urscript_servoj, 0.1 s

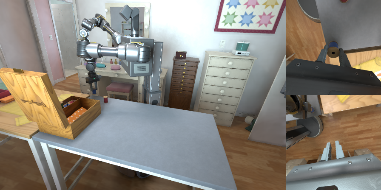R joints 137 42 -122 124 -73 29 107, 430 -300 332, 0 1 -100, 87 -50 -1, 15. L joints 93 -17 -111 89 -68 3 140, 402 -97 81, 0 0 -100, 83 56 0, 35. Torso joints 779. Base. Camera 375 1159 590, -30 -85 -42, -95 32 3
servoj([2.3970, 0.7378, -2.1263, 2.1705, -1.2683, 0.5091, 1.8667]) # right
rq_move(220) # right
servoj([1.6236, -0.3007, -1.9409, 1.5497, -1.1874, 0.0595, 2.4508]) # left
rq_move(174) # left
set_torso([0.779])
set_base([0.000, 0.000, 0.0000])

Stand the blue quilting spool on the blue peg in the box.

servoj([2.3976, 0.7373, -2.1260, 2.1700, -1.2686, 0.5099, 1.8666]) # right
servoj([1.7079, -0.2714, -1.8600, 1.6066, -1.2436, 0.1189, 2.5091]) # left
rq_move(189) # left
set_base([0.000, 0.000, -0.0002])
